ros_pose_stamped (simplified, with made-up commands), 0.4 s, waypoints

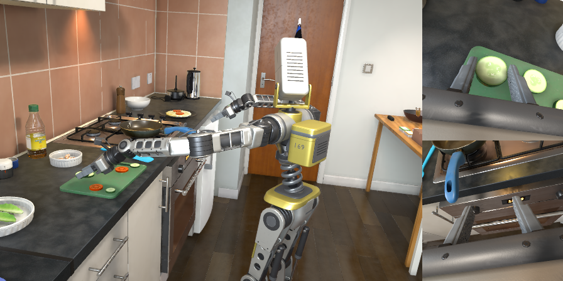R 540 -86 151, 70 44 -56, 53 -85 0, 60. L 495 733 61, 67 52 -53, 62 -79 0, 48. Base. Camera -720 1426 618, 62 -73 -29, -75 -66 6
right_pose: {position: {x: 0.5401, y: -0.0862, z: 0.1510}, orientation: {x: -0.848, y: -0.242, z: -0.452, w: 0.131}}
right_gripper: {position: 0.0604}
left_pose: {position: {x: 0.4949, y: 0.7325, z: 0.0615}, orientation: {x: -0.827, y: -0.286, z: -0.457, w: 0.157}}
left_gripper: {position: 0.0481}
base: {forward: 0.0000, left: 0.0000, turn_left: 0.000}

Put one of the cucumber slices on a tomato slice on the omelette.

right_pose: {position: {x: 0.5401, y: -0.0863, z: 0.1510}, orientation: {x: -0.848, y: -0.242, z: -0.452, w: 0.131}}
left_pose: {position: {x: 0.5296, y: 0.5933, z: 0.1089}, orientation: {x: -0.863, y: -0.173, z: -0.465, w: 0.095}}
left_gripper: {position: 0.0478}
